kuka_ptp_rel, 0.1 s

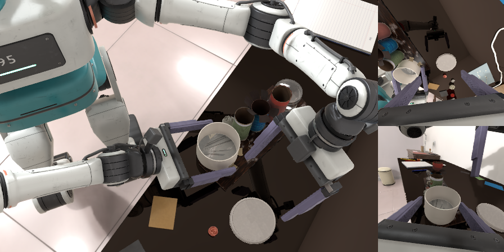R joints 92 -15 -118 81 -50 -5 -32, 340 358 29, -2 91 -41, 100 2 0, 119. L joints 70 63 -42 75 98 -109 -71, 485 401 130, 5 -42 -91, 100 9 2, 128. Torso joints 201. Camera 634 170 830, -41 16 -90, 36 93 1

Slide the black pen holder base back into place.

R: PTP_REL {A1 1.38, A2 1.04, A3 -0.54, A4 2.18, A5 0.61, A6 -1.01, A7 0.15}
L: PTP_REL {A1 -0.71, A2 4.02, A3 0.67, A4 4.45, A5 -0.38, A6 -0.28, A7 2.08}
